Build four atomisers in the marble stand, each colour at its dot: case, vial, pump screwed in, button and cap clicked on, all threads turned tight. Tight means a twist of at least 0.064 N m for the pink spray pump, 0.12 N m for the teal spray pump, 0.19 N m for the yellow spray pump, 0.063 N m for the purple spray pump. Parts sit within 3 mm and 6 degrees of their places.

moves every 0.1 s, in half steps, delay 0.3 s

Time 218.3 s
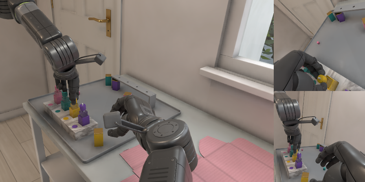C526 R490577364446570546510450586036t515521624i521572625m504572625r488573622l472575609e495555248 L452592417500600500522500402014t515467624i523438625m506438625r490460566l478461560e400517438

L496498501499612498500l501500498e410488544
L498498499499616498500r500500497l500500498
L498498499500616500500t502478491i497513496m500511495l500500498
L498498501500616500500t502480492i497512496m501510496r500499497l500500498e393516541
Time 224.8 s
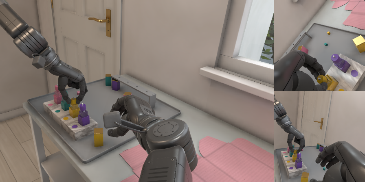C526 R490577364446570547510450586036t515521624i521572625m504572625r488573622l472575609e494555248 L451592417499600501404499473012t516467624i523440625m506440625r490457556l478458551e366516452

L500496500499566498500e485568523
L498498501500572500500e493598527
L498498501500580500500t499493498i499503499e508612521
L498498501500590500500t499494498m500503498e528600511
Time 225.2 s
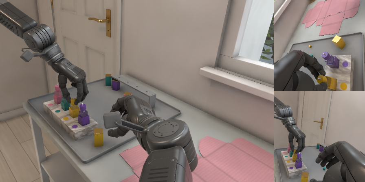C526 R490577364446570547510450586036t515521624i521572625m504572625r488573622l472575609e494555248 L451592417500600500401500517012t515467624i524440625m507440625r490457556l478458551e361516453

L496500501500600500500t499495498r500500501
L498500499500610500500t499494498l501501501
L499496498499608498500t499491498i500504499m499504499
L499498498499596498500t500491498e579514479
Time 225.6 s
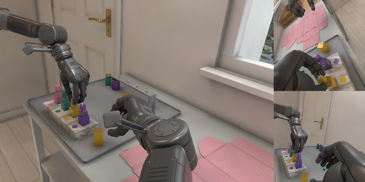C526 R490577364446570547510450586036t515521624i521572625m504572625r488573622l472575609e494555248 L452592417499600500426500567013t515468624i523440625m507440625r490457556l478458551e362535457

L498498499500566500500t500497499i500501499m500501499l500499500
L496498501500534500500t500501500i499499500m501500500
L496498501500508500500t500502500i499499500m501499500l500499499
L496498501502490499500t500502500i500498500m500498500
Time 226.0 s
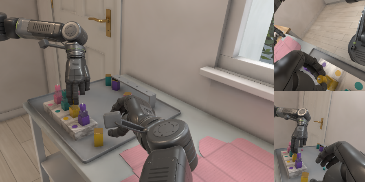C526 R490577365446570546510450586036t515521624i521572625m504572625r488573622l472575609e494555248 L452592417500600500484500599012t515467624i524440625m506440625r490457557l479459552e376543455

L498498501502460499500t499503500i500497500m500497500
L498498501502428499500t500503500i500497500m500497500e441488518
L496498501500402500500t500502500i500497500m500496500r500501502l500501502
L496498501500392500500r500502503l500501503
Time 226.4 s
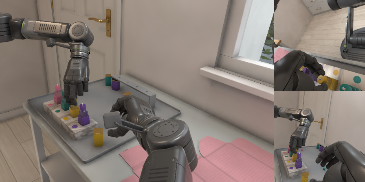C526 R490577364446570546510450586036t515521624i521572625m504572625r488573622l472575609e494555248 L452592417500600500497500600016t515470624i523438625m507439625r490457557l478458551e379543453

L498496499499396498500r500501503l501502505e432454508
L499496498499404498500i500499500r500503504l500501503e454420498
L498496499499414498500r500502504l501502503e474400488
L498498499499422498500l501502503
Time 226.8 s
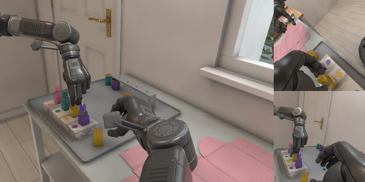C526 R490577364446570546510450586036t515521624i521572625m504572625r488573622l472575609e494555248 L451592417499600501444499583023t515472624i523435625m507434625r490458559l478459553e366540457

L498498499499426498500r500500502l501501503
L498498499498426501500r500500502
L498498501498424501500
L498496501500420500500r500499501
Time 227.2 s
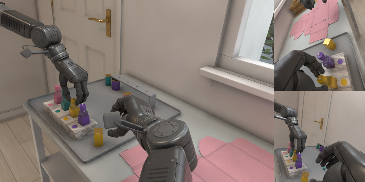C526 R490577364446570547510450586036t515521624i521572625m504572625r488573622l472575609e494555248 L451592417500600501407500538024t515473624i523434625m507434625r490461563l479461557e360524455

L500496500502412499500r500499501e549492491
L500498500502400499500e575484480
L500498500501390498500
L500498500499384498500e605488466
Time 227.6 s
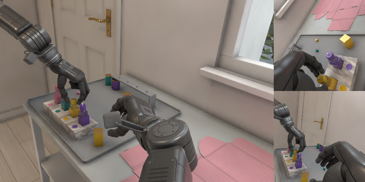C526 R490577364446570546510450586036t515521624i521572625m504572625r488573622l472575609e495555248 L451592417499600500401499489024t515473624i523434625m507434625r490460565l479461559e362520454

L500496500500382500500
L498498501500384500500e605492450
L496500499501386502500t500496500i500503500m500505500
L496498499501394502500t500495500
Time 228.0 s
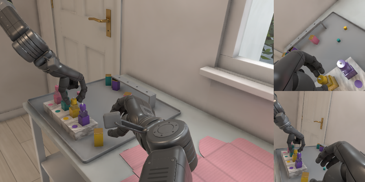C526 R490577364446570546510450586036t515521624i521572625m504572625r488573622l472575609e495555248 L451592417500600500431500428024t515473624i523434625m507434625r490460566l479461559e378518450

L498498499501412502500i500504500m500505500e560502461
L498498499500444500500t500497500i500504500e536488470
Lt500497499i501500500m500502499
L496498501500498500500t502486495i499505498m499507497r500500498l500499499
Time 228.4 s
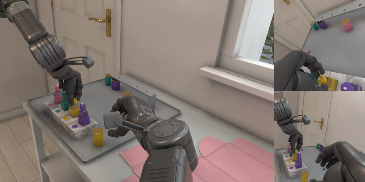C526 R490577364446570546510450586036t515521624i521572625m504572625r488573622l472575609e494555248 L452592417500600500498500400018t515470624i523436625m507437625r490460566l479461559e395518441

L496500501500518500500t503476490i498510496m499511494r500500497l501500497e494492502
L498500501500550500500t503475490i498512496m499512494r500500497l501500497
L498498501498580501500t503475490i498513495m499513494r500500497l501500497
L496498501498600501500t502475489i498514495r500500497
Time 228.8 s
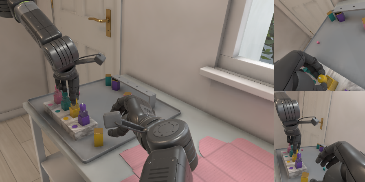C526 R490577364446570547510450586036t515521624i521572625m504572625r488573622l472575609e494555248 L452592417501600500522500402014t515468624i524438625m507439625r490460566l479461559e400516437

L496498501500610500500t502476490i498513495m500512495r500500497l500500498
L498498501500616500500t501478491i498512496m501510495r500500497l500500498
L498498499500616500500t501481492i498511496m500509495l500499498e396510546
L498498499499616498500t500483493i498510496m500508496r500499498l500499498
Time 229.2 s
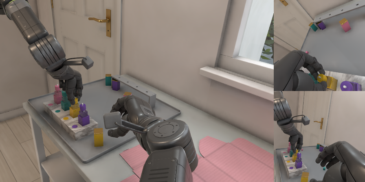C526 R490577364446570547510450586036t515521624i521572625m504572625r488573622l472575609e495555248 L452592417500600500477500403010t516465623i523438625m505441624r490460561l479461555e392515442

L498498499499612498500t500484494i499509497m500507497r500499498
L498498501499600498500t500484494l500499499e423512520
L496498501498590501500t500483494r500499499l500499499
L496498501498580501500
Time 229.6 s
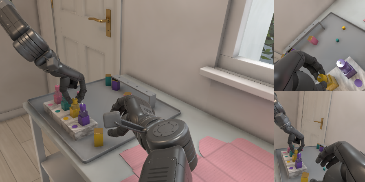C526 R490577364446570547510450586036t515521624i521572625m504572625r488573622l472575609e494555248 L452592417499600500416500445011t516465623i523438625m506441624r490460558l479460553e373516451

L498498501499574498500
L500498500499570498500i498509497r499499499e489532511
L500498500499572498500e492568519
L500498500500578500500e502604522
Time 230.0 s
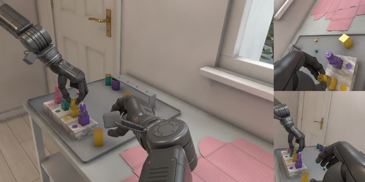C526 R490577364446570547510450586036t515521624i521572625m504572625r488573622l472575609e494555248 L451592417499600500400499504011t515465623i524438624m506441625r490459557l478459551e362518453

L498498499500584500500e517614516
L496498499500594500500e538598504
L496498499500606500500
L498498499499610498500
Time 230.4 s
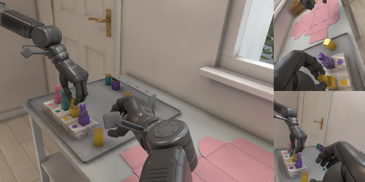C526 R490577364446570546510450586036t515521624i521572625m504572625r488573622l472575609e495555248 L452592417500600500413500549011t515465623i524438624m506441625r490458556l478459551e360529456

L499498498499604498500
L500498500500582500500t500491497i499505498m500504498e572506481
L498498501500550500500t500501500i500501500m500501500
L496498501500522500500i500499500m500499500
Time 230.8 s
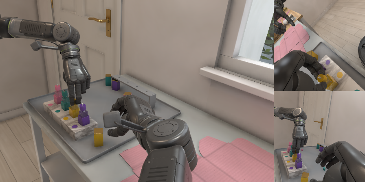C526 R490577364446570546510450586036t515521624i521572625m504572625r488573622l472575609e494555248 L451592417500600500461500592011t515465623i524438624m506441625r490458556l478459551e370543456

Lt500501500i500498500m500498500
Lt500501500i500497500m500497500
Lt500502500i500497500m500497500
Li500499500
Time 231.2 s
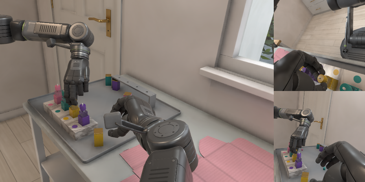C526 R490577364446570546510450586036t515521624i521572625m504572625r488573622l472575609e494555248 L452592417500600499500501600014t515468624i524438625m506440625r490458556l478459551e380545453

Li500501500
hold
hold
L498498501500496500500
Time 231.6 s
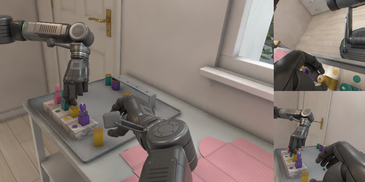C526 R490577364446570547510450586036t515521624i521572625m504572625r488573622l472575609e494555248 L452592417500600499500501600019t515470624i524434625m506436625r490458556l478459551e380545453

L498498501500486500500
L498498501502458499500
L496498501502430499500e436490517
L496498499500406500500
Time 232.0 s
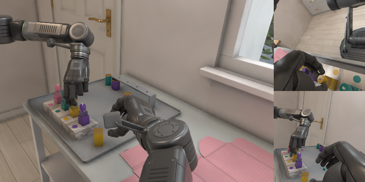C526 R490577364446570547510450586036t515521624i521572625m504572625r488573622l472575609e494555248 L452592417500600500498500600019t515470624i524436625m506436625r490458556l478459551e380545453

L496496499499392498500t500501500m500499500r500500501
L498498499499394498500t500502500i500499500m500498500r500502503l500501504e430458510
L498496501499402498500m500498500r500502506l500501503
L500496500498412499500t500502500i500498500r500501504l501502506e467448500
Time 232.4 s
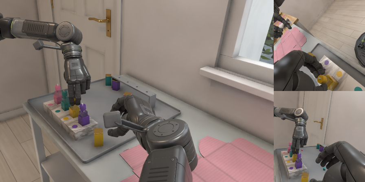C526 R490577364446570547510450586036t515521624i521572625m504572625r488573622l472575609e494555248 L451592417499600500452499588019t515470624i524436625m506436625r490458556l478459551e370543456

L498498499498416499500i500499501r500500503l501501504
L498498499500420500500i500499501r500500502l501501504e498454494
L498496499500420500500r500500502
L498496499500418500500r500500502
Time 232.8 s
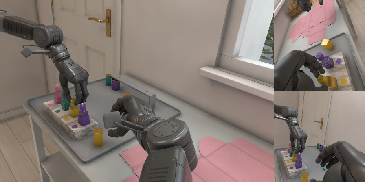C526 R490577364446570547510450586036t515521624i521572625m504572625r488573622l472575609e494555248 L452592417500600500410500543023t515472624i524434625m506434625r490460562l478461556e359535457

L499500498500412500500r500500502
L501498502500400500500r500500502e563490489
L501498502500392500500
L500496500502386499500e606484470
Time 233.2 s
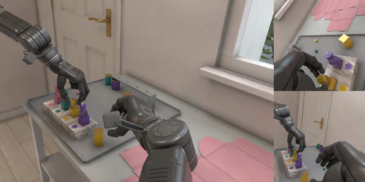C526 R490577364446570547510450586036t515521624i521572625m504572625r488573622l472575609e494555248 L451592417500600500400500491024t515472624i524434626m506434625r490460564l479461559e360529456

L499498498502384499500
L500498500502384499500e611496456
L498498499500382500500t500500501i500503500m500501501e604484448
L496498499501388502500t500497501i500506500m500504501e591456439
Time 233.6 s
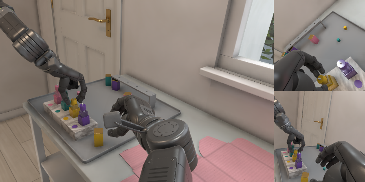C526 R490577364446570546510450586036t515521624i521572625m504572625r488573622l472575609e494555248 L451592417500600500430500428024t515472624i524434626m506434625r490460566l479461559e374527453

L496498499501400502500t500496500m500505500e574444437
L498496501501428502500t500495500m500505500e549456452
L498496501500460500500t500494499i499504499m500504499
L496498501500488500500t501485495i499508497m500507496r500500498l500499498
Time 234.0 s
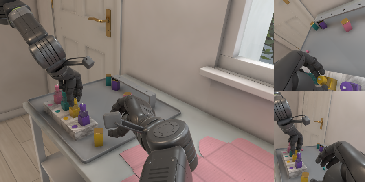C526 R490577364446570546510450586036t515521624i521572625m504572625r488573622l472575609e494555248 L452593417500600500497500400019t515471625i524438626m506436626r490460566l479461559e393523444

L496498501500504500500t502478492i498511496m499510495r500500497l501500497
L498498501500534500500t502483494i499509497m499508496r500500497l501500497
L498498499498566501500r500500497l501499497
L498498499498594501500t502485495m500508497r500500497l501500498
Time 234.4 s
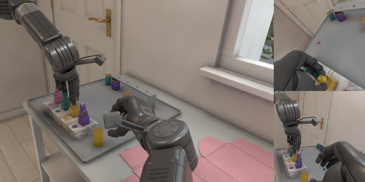C526 R490577364446570546510450586036t515521624i521572625m504572625r488573622l472575609e495555248 L452592417500600500522500402012t515467624i524441625m506440625r490460565l479461558e400518438

L496498501500606500500t501487496i498508498m500507498r500500497l500500498
L496498501500614500500t499492498i498506499m500504499r500499497l500500498
L496498501499616498500t499491497i498506498l500500498e397508548
L498498499499616498500t499492497i499505498r500499497l500499498
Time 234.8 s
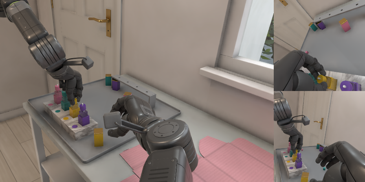C526 R490577364446570547510450586036t515521624i521572625m504572625r488573622l472575609e495555248 L452592417500600500477499403011t516466624i524441625m506441625r490460561l479461555e393517442

L498498499499614498500t499493498i499504498m501502499e400516535
L498500501500606500500t499494498r500499499l500499499
Re499500498 L497498503498596501500t499491498i499505499m500503499l500499499e437504512
L496498501498588501500t499489497i499506498m500505498r499498499
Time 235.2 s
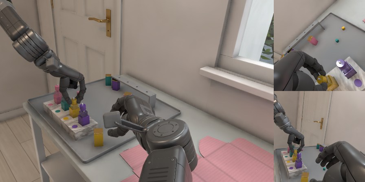C526 R490577364446570547510450586036t515521624i521572625m504572625r488573622l472575609e494555248 L452592417500600500416500446012t516468624i524441625m506441625r490459557l479460552e375518451

L498498501498578499500t499487496i499507498
L500498500498572499500t499489497
L501498502498570499500t499491497i499505498m500504498e493546512
L501498502499576498500t500492498e499584519
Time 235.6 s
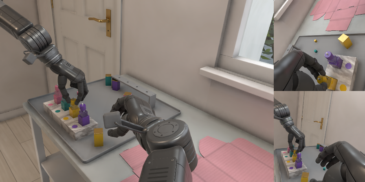C526 R490577364446570547510450586036t515521624i521572625m504572625r488573622l472575609e494555248 L451592417499600501400499506012t515467624i524441625m506440625r490457556l478459551e362520454

L498498501499582498500t500493498i499504499m499503499e510604516
L496500501500588500500t500492498e529596509
L496498501500598500500t500491498
L498500499500608500500
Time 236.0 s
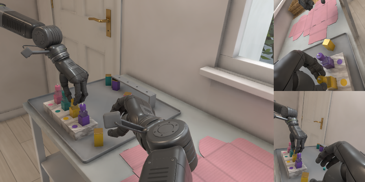C526 R490577364446570547510450586036t515521624i521572625m504572625r488573622l472575609e494555248 L452593417500600500414500551012t515468624i524441625m507440625r489457556l478459551e360527456

L499498498499608498500t499493498e584522482
L499498498500594500500t499496499i500503499m500502499
L498498501500562500500t500499500i500501500m500501500
L498498501502532499500t500501500i500499500m500499500
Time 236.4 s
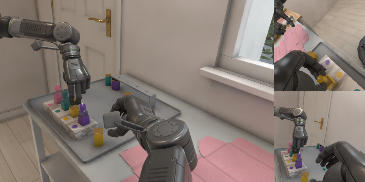C526 R490577364446570546510450586036t515521624i521572625m504572625r488573622l472575609e495555248 L451592417500600500463500593012t515467624i524440626m506440625r489457556l478459551e368542456

L498498501502506499500i500498500m500498500
L498498501502488499500t500501500i500498500m500497500
L498500501500456500500t500502500i500497500m500497500
L496500501500426500500t500504500i500495500m500496500r500501502l500501501e434488517
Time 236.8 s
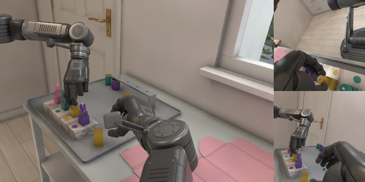C526 R490577364446570547510450586036t515521624i521572625m504572625r488573622l472575609e494555248 L452592417500600500499500600015t516469625i524439626m506439626r489457556l478459551e379544453

L496498501500402500500r500502503l500501503
L496496501502392499500r501503504
L498498499499396498500r500501506l501501505e434456509
L499496498499404498500m501499500e454420500
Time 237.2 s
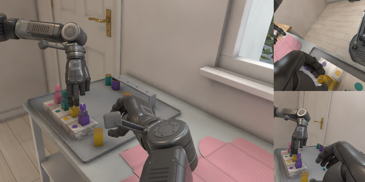C526 R490577364446570547510450586036t515521624i521572625m504572625r488573622l472575609e494555248 L452593417499600500467500594022t515472625i524435626m506435625r490458557l478459552e374543455

L498496499499414498500r500500504l500500503e477404490
L498496501500420500500l500500502
L496498499498424501500r500500502
L498498499498424501500l501500501
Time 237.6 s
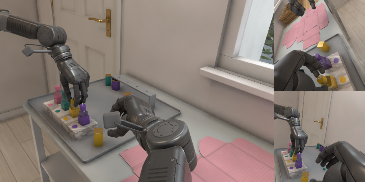C526 R490577365446570546510450586036t515521624i521572625m504572625r488573622l472575609e494555248 L452593417500600500416500554024t515473625i524433626m506434626r490460564l478461557e361534457

L498498501500420500500l501500501
L500498500501416498500
L500496500501406498500e555494490
L500496500499396498500
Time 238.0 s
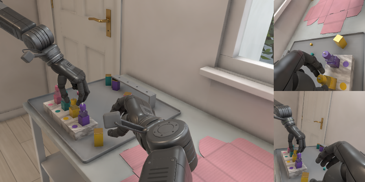C526 R490577364446570547510450586036t515521624i521572625m504572625r488573622l472575609e494555248 L451593417499600500400499506025t515473625i524433626m507433626r490460566l479460559e360522455

L500496500500388500500e600482470
L500498500500384500500
L500498500502384501500e612490454
L498500499501384502500t500499500i500502500m500501500
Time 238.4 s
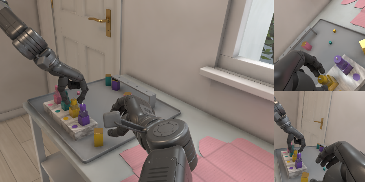C526 R490577364446570546510450586036t515521624i521572625m504572625r488573622l472575609e494555248 L451592417500600499416500446025t515473625i524433626m507433626r490460566l479461559e369521453

L498498499501388502500t500494500i500506500m500506500e588508456
L498498499500396500500i500506500e576496451
L496498499500422500500t500497500i500502500m500502500e551484460
L496498499500454500500t500492497i499505498m499504498r500500499
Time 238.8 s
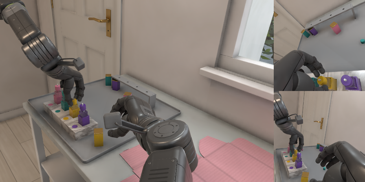C526 R490578364446570546510450586036t515521624i521572625m504572625r488573622l472575609e495555248 L452593417500600500477500403023t515472625i524434626m507434626r490460566l479461559e389520445

L496498501500480500500t501486495i498508497m499507497r500500497l500500497
Lt501484495i498509497m499508497
Lt503480493i498511496m500509496r500500497
Lt503478492i498512496m500510496r500500497l501499498
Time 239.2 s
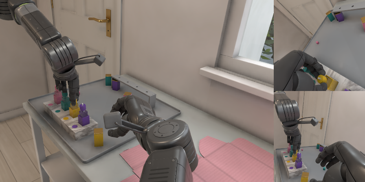C526 R490577364446570547510450586036t515521624i521572625m504572625r488573622l472575609e494555248 L451592417500600500522500402013t515467624i524439625m506439625r490460566l479461559e399518438

Lt503479492l501499498
L498498499500502500500t502482493i499510496m500509496r500500497l501499498
L498498499500506500500t502484495i499509497m500508497l500500498
L498498499500516500500t502486495i499508497m500507497r500499497l500500498
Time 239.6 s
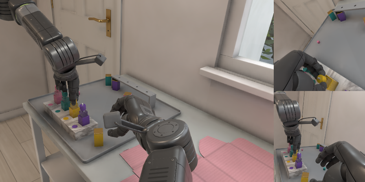C526 R490577364446570547510450586036t515521624i521572625m504572625r488573622l472575609e494555248 L451593417500600500524500403011t515466624i523440625m506440625r490460562l479460555e400519438

L498498501500544500500t502488496i498507498m499506497l500500498
L499498502500574500500t502489497i498506499m499505498r500499498e457484524
L497498503500596500500t501490497r500499498l500499499
L496498501500608500500i499506498m500504499l500499499e418486542
